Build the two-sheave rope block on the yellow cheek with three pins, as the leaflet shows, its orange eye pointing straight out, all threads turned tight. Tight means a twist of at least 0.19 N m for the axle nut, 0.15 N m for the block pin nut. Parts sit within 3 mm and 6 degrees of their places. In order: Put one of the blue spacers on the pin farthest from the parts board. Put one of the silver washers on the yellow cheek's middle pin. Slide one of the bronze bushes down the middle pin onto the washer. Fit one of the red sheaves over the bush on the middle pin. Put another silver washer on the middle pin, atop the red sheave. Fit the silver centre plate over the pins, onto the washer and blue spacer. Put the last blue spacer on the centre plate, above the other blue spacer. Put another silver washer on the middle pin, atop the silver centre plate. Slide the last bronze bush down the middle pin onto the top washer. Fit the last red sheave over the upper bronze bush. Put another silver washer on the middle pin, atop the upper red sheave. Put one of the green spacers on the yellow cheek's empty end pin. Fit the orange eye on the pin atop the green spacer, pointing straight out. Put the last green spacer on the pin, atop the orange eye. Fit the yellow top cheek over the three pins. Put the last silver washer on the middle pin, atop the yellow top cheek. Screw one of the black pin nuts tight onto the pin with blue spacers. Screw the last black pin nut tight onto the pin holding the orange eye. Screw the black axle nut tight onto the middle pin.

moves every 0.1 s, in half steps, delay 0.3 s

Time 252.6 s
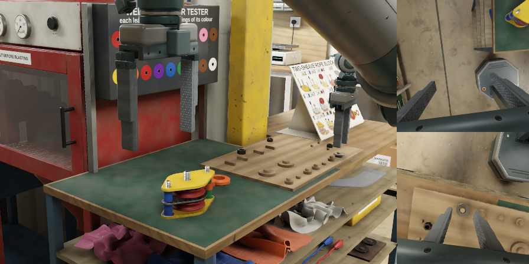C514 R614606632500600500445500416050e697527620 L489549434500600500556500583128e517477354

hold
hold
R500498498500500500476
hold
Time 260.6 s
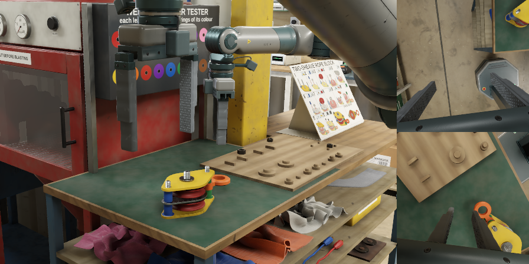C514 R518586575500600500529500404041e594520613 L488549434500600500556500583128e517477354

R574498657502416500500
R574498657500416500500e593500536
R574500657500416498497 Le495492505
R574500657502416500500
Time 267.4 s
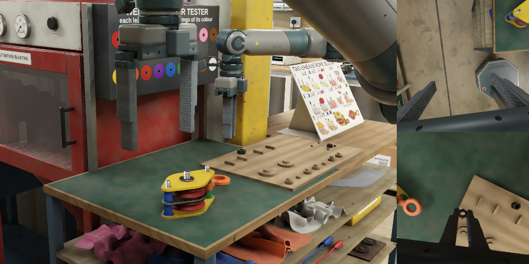C514 R521589588501600500534500594018e603523618 L488549434500600500556500583128e517476354

R427498343500464502500
R427498343500464502500
R427498343500464502500
R427498343500464502500
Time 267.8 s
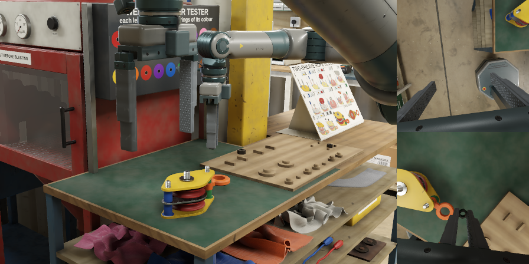C514 R507589559501600500513500599018e580523603 L488549434500600500556500583128e517476354

R427498345500466502500
R432498354500468502500
R440498368500470502500
R451498394500476502500
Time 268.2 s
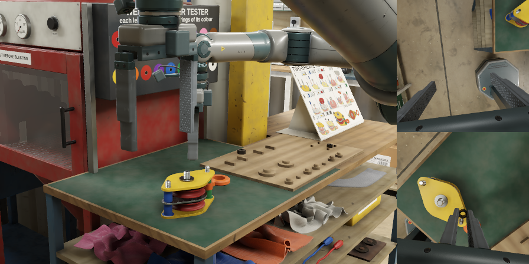C514 R495589534501600500493500600018e563523585 L488549434500600500556500583128e517476354

R465498421500482502500
R480498454
R492498478500494502500
hold
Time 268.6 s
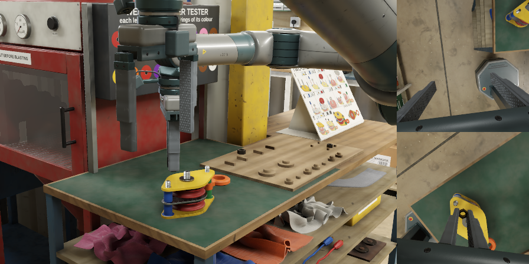C514 R487589517501600500479500598018e555523571 L488549434500600500556500583128e517476354

hold
hold
hold
hold
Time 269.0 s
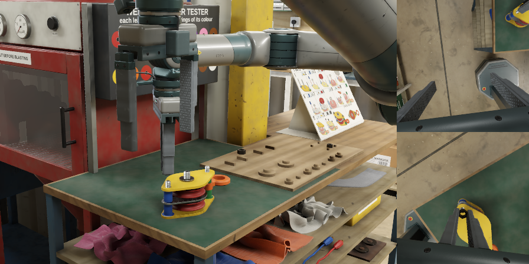C514 R485589513500600500476500597018e552522565 L488549434500600500556500583128e517476354

hold
R506496501
R506496503
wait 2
R504498501
hold
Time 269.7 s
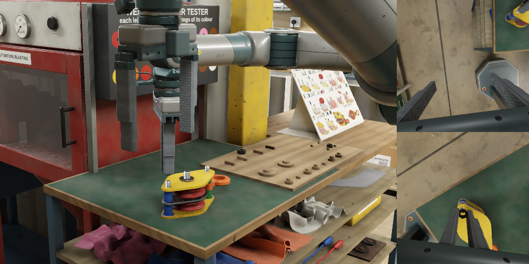C514 R485589513500600500476500597018e552522565 L488549434500600500556500583128e517476354

hold
R504502501500490500500
R504506499500478500500
R504510499498468500500
R504512499498464500500
R504514499498466500500
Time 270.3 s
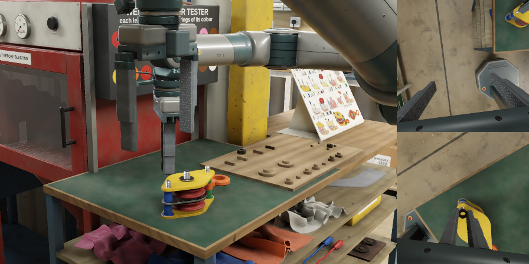C514 R485589513500600500472500596018e552523565 L488549434500600500556500583128e517476354

R504514499500470500500
R504514501
R504514501
R504516501
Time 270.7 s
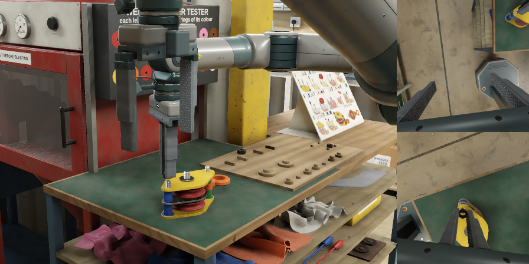C514 R485592512500600499454501589018e552524565 L488549434500600500556500583128e517476354

R504516501
hold
hold
hold
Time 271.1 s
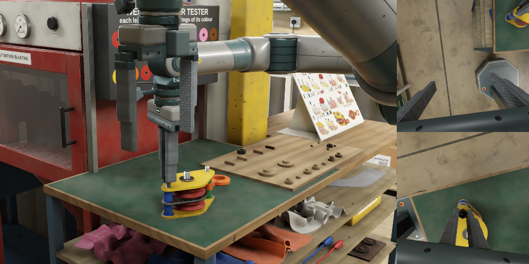C514 R485594512500600500451500587018e552525565 L488549434500600500556500583128e517476354

R504504499498520500500
R504504499498546500500
R504504499498582500500
R504504499498610500500
R504504499498628500500
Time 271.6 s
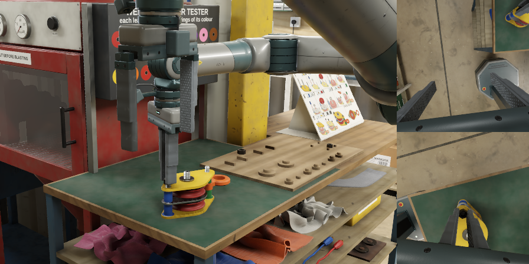C514 R485595513500600500454500589018e552526565 L488549434500600500556500583128e517476354

R504504499498638500500
R504504499498640500500
R504502499498642500500
R504502501498642500500
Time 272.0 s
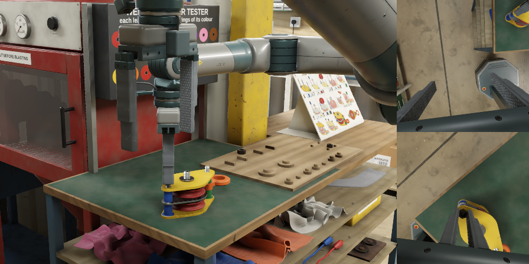C514 R485595513500600500510500599018e552526565 L488549434500600500556500583128e517476354

R504502501498642500500
R504502501498642500500
R504502501500642500500
R504502501500642500500
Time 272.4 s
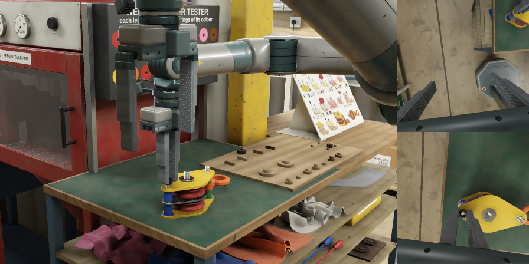C514 R485595512500600500577500564018e552526565 L488549434500600500556500583128e517476354

R504502501500642500500
R504502501498642500500
R504502501498642500500
R504502501498642500500
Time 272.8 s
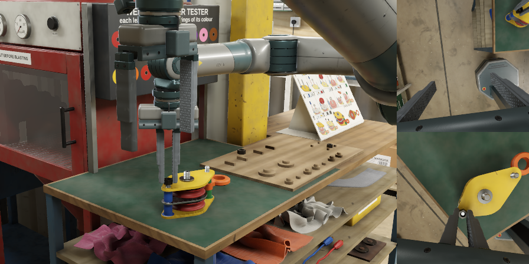C514 R485595512500600500600500493018e552527565 L488549434500600500556500583128e517476354

R504502501500642500500
R506502501500642500500
R506502499500640500500
R506502499498640500500
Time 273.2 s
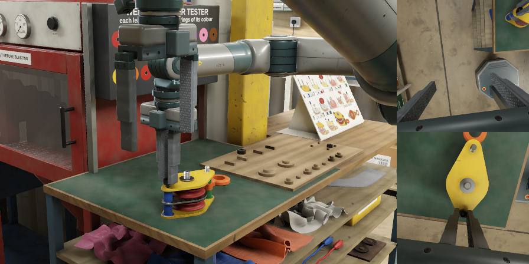C514 R485595512500600500566500425018e552527565 L488549434500600500556500583128e517476354

R506502499498642498500
R506502499498642500500
R506502499498642498500
R506502499498642500500
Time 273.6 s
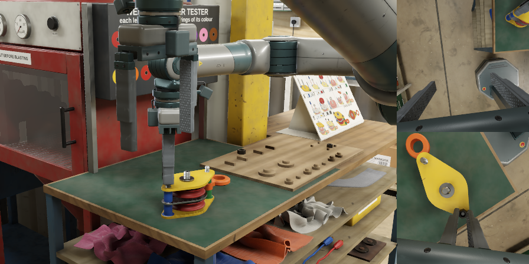C514 R485595513500600500496500400018e553527566 L488549434500600500556500583128e517476354

R504500499498642498500
R504500499498642498500
R504500499498642498500
R504500499500642500500
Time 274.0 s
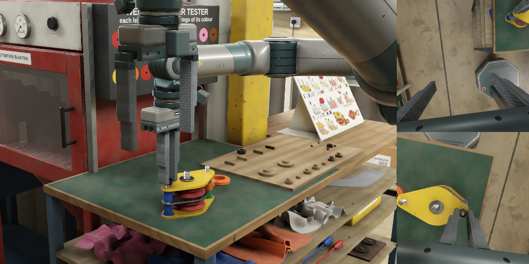C514 R485595513500600500427500432018e553528566 L488549434500600500556500583128e517476354

R504500499500638500500
R504500499500620500500
R504500499498594500511
R504500499498560500500
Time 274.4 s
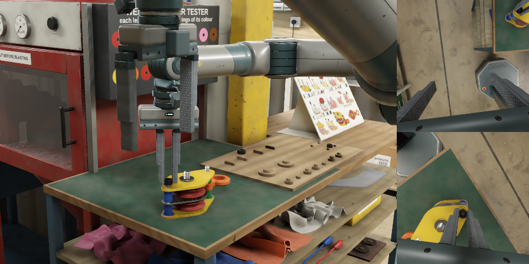C514 R485595513500600500400500502018e553528565 L488549434500600500556500583128e517476354

hold
R504498501500512500500
R504498501500500500500
R504498501500478500500
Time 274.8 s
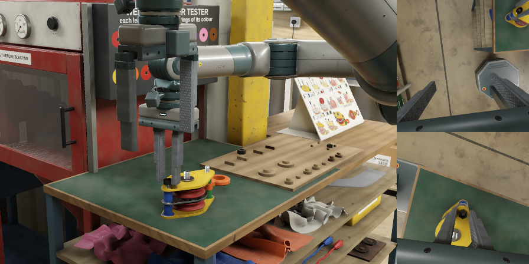C514 R485596512500600499413500550029e553529566 L488549434500600500556500583128e517476354

R504498501500452500500
R502498500500416500500
R502498500500386500500
R502498500500368500500
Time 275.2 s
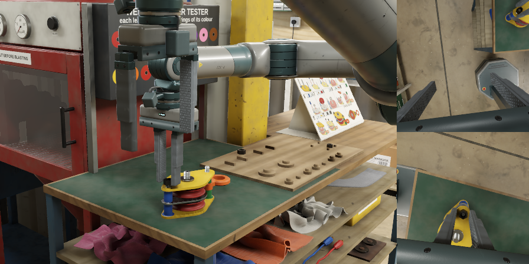C514 R485596512500600499412500548029e553529565 L488549434500600500556500583128e517476354

R504496501500358502500
R504496501500356502500
R504496501500354502500
R502498500500354502500
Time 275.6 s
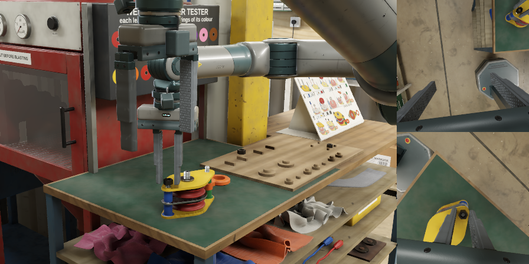C514 R485596512501600499401501489029e552528565 L488549434500600500556500583128e517476354

R502498500500354502500
R502498500500354502500
R504498501500354500500
R504498501500354500500
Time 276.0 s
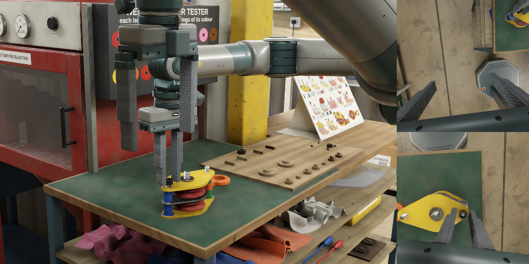C514 R485596512500600499439500421029e553527565 L488549434500600500556500583128e517476354

R504498501500356500500
R504498501500356502500
R504498501500354502500
R504498501500354502500
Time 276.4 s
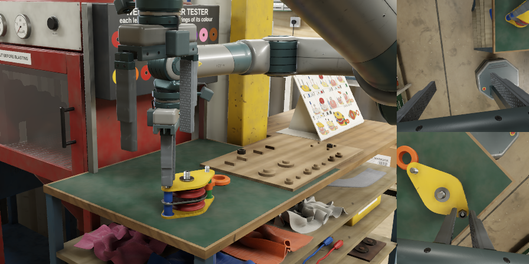C514 R485596512501600500514500401029e552527565 L488549434500600500556500583128e517476354

R502496500500354500500
R502496500500354500500
R502496500500354500500
R504498501500354502500
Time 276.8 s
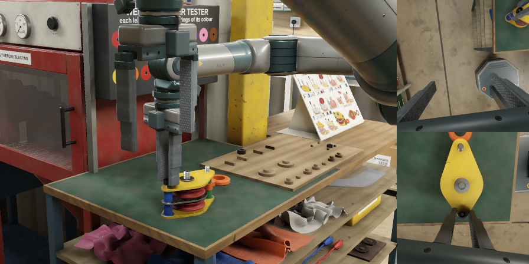C514 R485596512500600500581500441029e553526566 L488549434500600500556500583128e517476354

R504498501500354502500
R504498501500356502500
R502498500500356500500
R502498500500354500500
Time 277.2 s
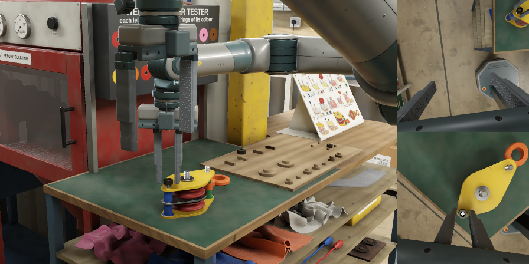C514 R485595512500600500598500517029e553526566 L488549434500600500556500583128e517476354

R502498500500358500500
R504498501500376500500
R504496501500402502500
R504496501500438502500
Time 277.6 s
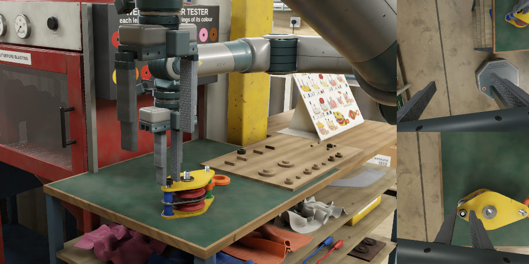C514 R485595512500600499556500583029e552526565 L488549434500600500556500583128e517476354

hold
hold
R502498500500496500480
hold
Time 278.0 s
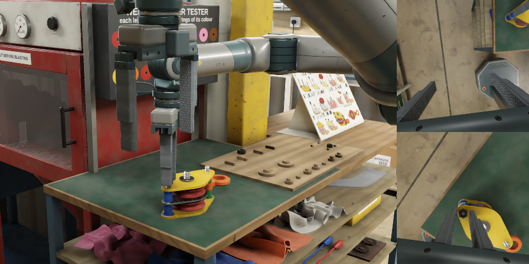C514 R485595512500600499508501600029e553525566 L488549434500600500556500583128e517476354

R502498500500500500500
hold
hold
hold
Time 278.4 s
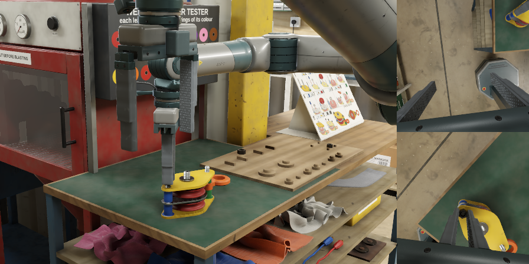C514 R485595513500600499504501600018e553525566 L488549434500600500556500583128e517476354

R504498501500522500500
R504498501500548500500
R504498501500586500500
R504498501500614500500
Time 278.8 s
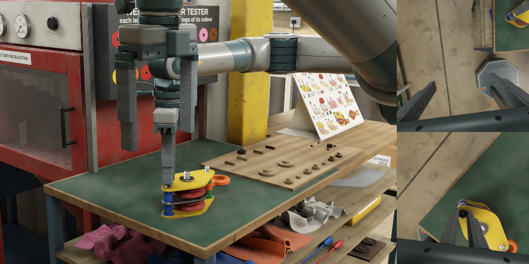C514 R485595513500600499507501600018e553525566 L488549434500600500556500583128e517476354

R504498501500634500500e495508493
R504498501500642500500
R504498501500644500500
R504498501500646500500
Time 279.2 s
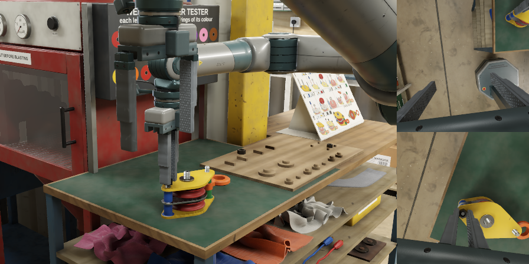C514 R485595512500600500557500582018e553525566 L488549434500600500556500583128e517476354

R504498501500646500500
R504498501500646500500
R504498501498646500500
R504498501498646500500
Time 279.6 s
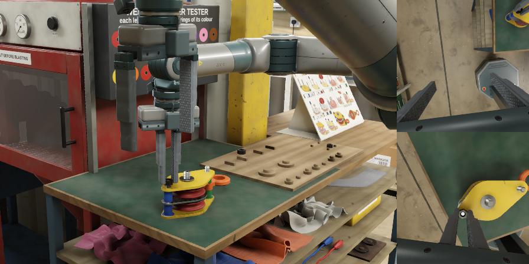C514 R485595512500600500599500516018e552526566 L488549434500600500556500583128e517477354

R504498501498646500500
R504498501500646498500
R506498501500646498500e499512494
R506498501500646498500
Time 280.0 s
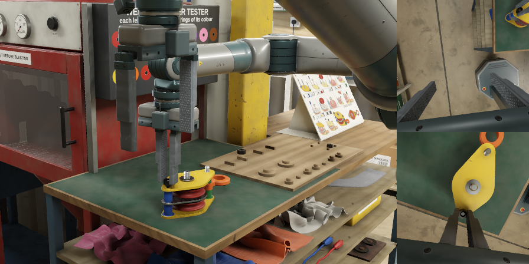C514 R485595512500600500586500449018e553526566 L488549434500600500556500583128e517477354

R506498501500646500500
R506498499498646500500
R506498499498646500500
R506498499498646498500
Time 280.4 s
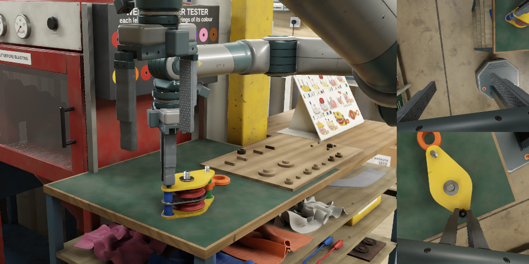C514 R485595512500600500523500403018e553527565 L488549434500600500556500583128e517476354

R506498499498646498500
R506498499498646498500
R506498499500646498500
R504498499500646498500
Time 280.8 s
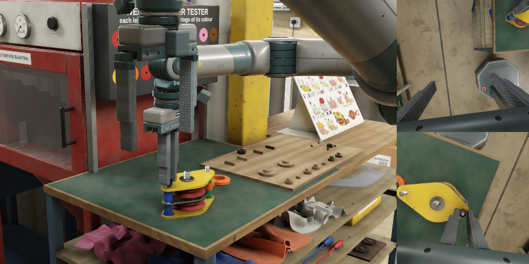C514 R485595513500600500437500422018e553528566 L488549434500600500556500583128e517476354

R504498499498646500500
R504498499498642500500
R504498499498624500500
R504498499500598500511
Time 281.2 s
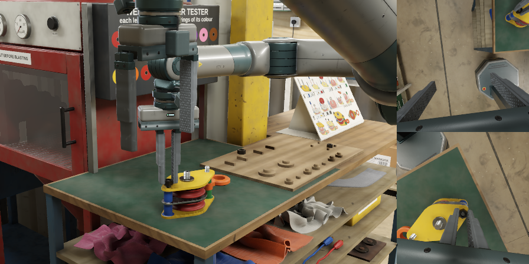C514 R485596513500600500402500481018e553528565 L488549434500600500556500583128e517476354

R504498499500562500500
hold
hold
R504498501498500500500
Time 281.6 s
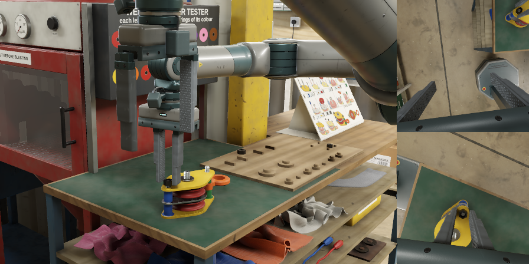C514 R485596512500600500411500545029e553529565 L488549434500600500556500583128e517476354

R504498501498478500500
R504498501500452500500
R502498500500416500500
R502498500500386500500
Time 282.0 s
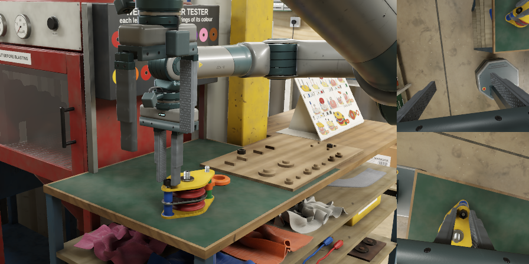C514 R485596512500600500414500551029e553529565 L488549434500600500556500583128e517476354

R502498500500366500500
R504498501500358502500
R504498501500356502500
R504498503500354502500
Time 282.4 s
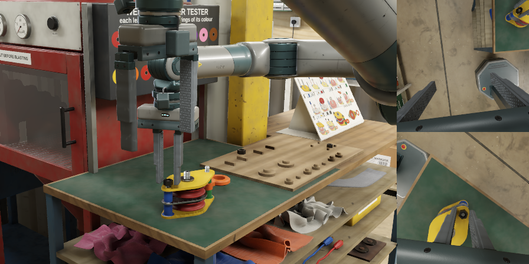C514 R485596512501600500400501500029e552528565 L488549434500600500556500583128e517476354

R502498500500354502500
R502498500500354502500
R502498500500354500500
R504496501500354500500
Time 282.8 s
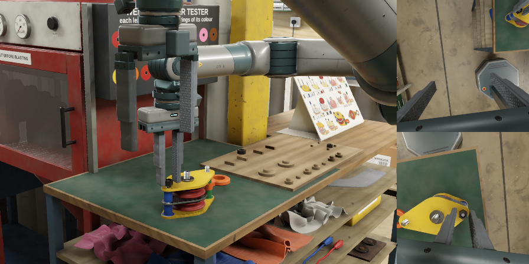C514 R485596512500600500424500435029e553528565 L488549434500600500556500583128e517476354

R504496501500354500500
R504498501500354502500
R504498501500354502500
R504498501500354502500
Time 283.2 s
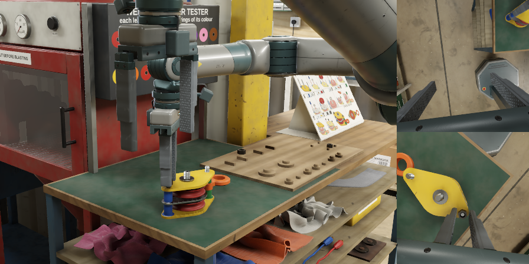C514 R485596512501600500504500400029e552527565 L488549434500600500556500583128e517476354

R502498500500354500500
R502498500500354500500
R502498500500352500500
R504498501500352500500
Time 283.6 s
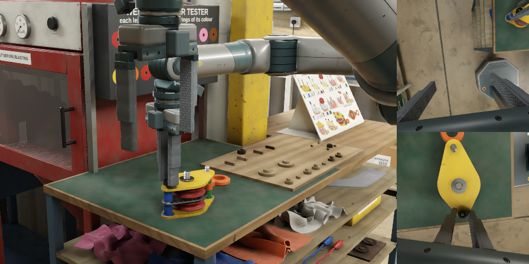C514 R485596512500600500574500433029e553526566 L488549434500600500556500583128e517476354

R504498501500354502500
R504498501500354502500
R502498500500354502500
R502498500500354500500
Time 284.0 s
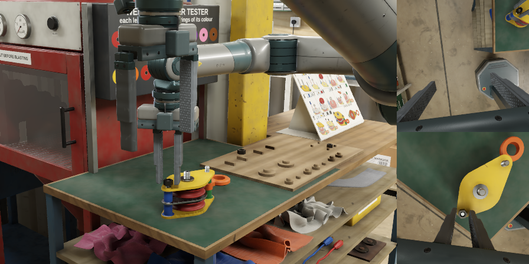C514 R485596512500600500600500508029e552526565 L488549434500600500556500583128e517476354

R502498500500354500500
R504498501500358500500
R504498501500376500500
R504496501500402500500
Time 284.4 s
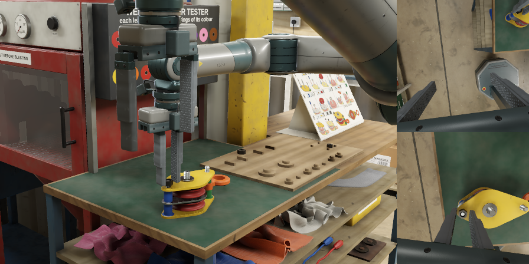C514 R485596512500600499563500577029e552526565 L488549434500600500556500583128e517476354

R504496501500438500500
R502496500500468502500
R502498500
R502498500500496502480
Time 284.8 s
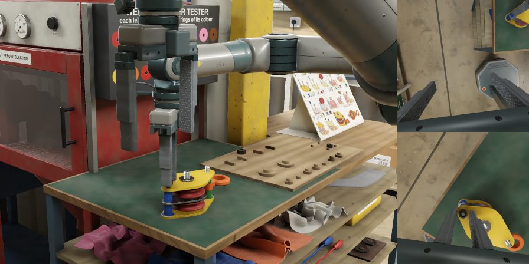C514 R485596512501600499513501599029e552526565 L488549434500600500556500583128e517476354

hold
R504498499500500500500
hold
hold
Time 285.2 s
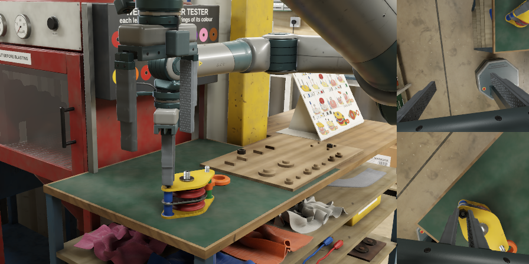C514 R485596513500600499503501600018e553525566 L488549434500600500556500583128e517476354

hold
R504498501500522500500
R504498501500548500500
R504498501500586500500
R504498501500614500500
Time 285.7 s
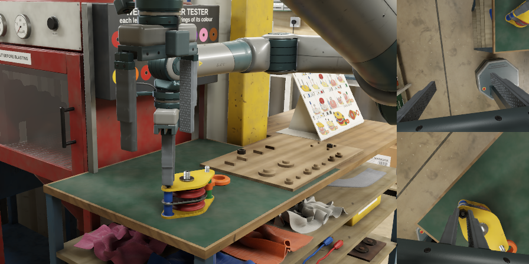C514 R485596513500600500505500600018e553525566 L488549434500600500556500583128e517476354

R504498501500634500500e499512496
R504498501500642500500
R504498501498646500500
R504498501498646500500
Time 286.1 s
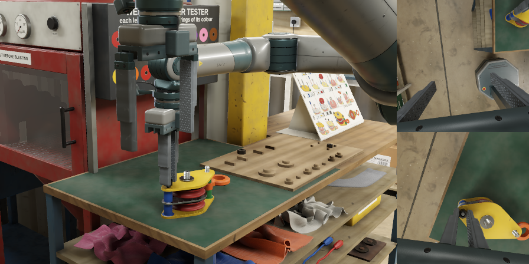C514 R485596512500600500556500583018e553526566 L488549434500600500556500583128e517476354

R504498501498646500500
R504498501500646500500
R504498501500646500500
R504498501500646500500
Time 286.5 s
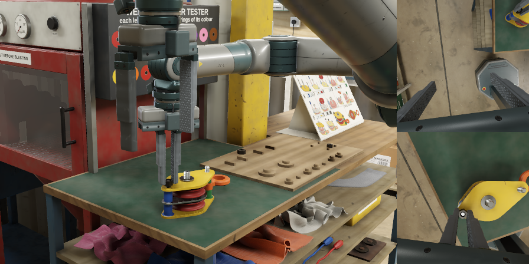C514 R485596512500600500596500527018e553527566 L488549434500600500556500583128e517477354

R504498501498646500500
R504498501498646500500
R504498501498646500500
R506498501500646498500
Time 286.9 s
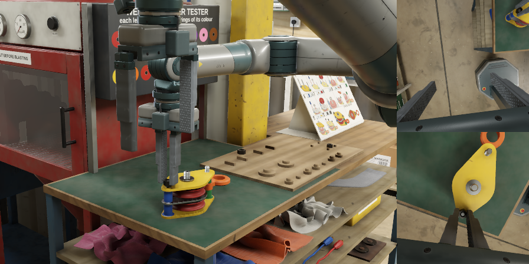C514 R485596512500600500586500450018e553527565 L488549434500600500556500583128e517476354

R506498501500646498500
R506498499500646498500
R506498499498646500500
R506498499498646500500
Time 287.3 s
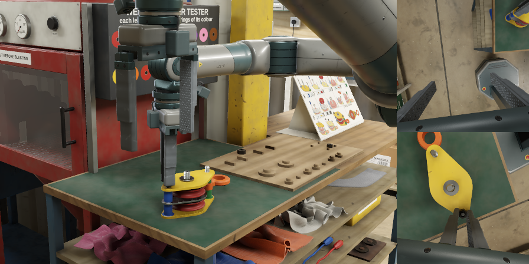C514 R485596513500600500514500401018e553527566 L488549434500600500556500583128e517476354

R506498499498646500500
R506498499498646498500
R504498499498646498500
R504498499498646498500
